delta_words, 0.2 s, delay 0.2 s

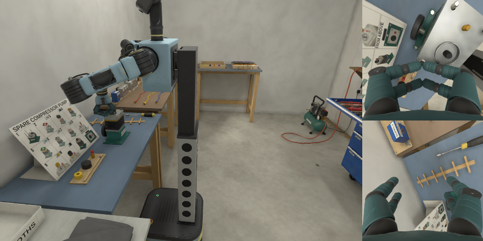R -428 343 1499, -34 93 14, 83 37 -42, 93, tips 18 -55 131, 19 55 131, -19 55 131, -19 -55 131. L -435 491 1129, 0 100 0, 94 0 34, 1, tips 19 7 109, 19 -9 109, -19 -7 108, -19 7 108. Base. Camera 667, 0 42 91, 100 0 0

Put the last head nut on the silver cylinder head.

R right 0 open 1t500500500i500500500m500500500r500500500 L right 0 open 18t500510500i500492500m500489500r500511500 B500500500
